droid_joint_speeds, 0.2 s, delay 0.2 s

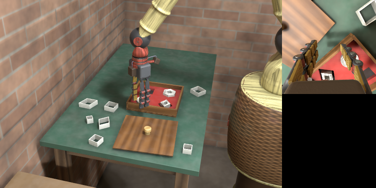R joints -8 22 39 88 -1 32 -46, 579 72 883, -1 -1 -100, 81 -58 0, 57. Torso joints 281. Base. Camera 154 1202 1601, 30 -81 -50, -93 -36 2

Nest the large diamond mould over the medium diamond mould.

[-0.23, 0.39, -0.19, -0.47, -0.01, 0.23, 0.43, 0.57, 0.000, 0.000, 0.000, 0.00]
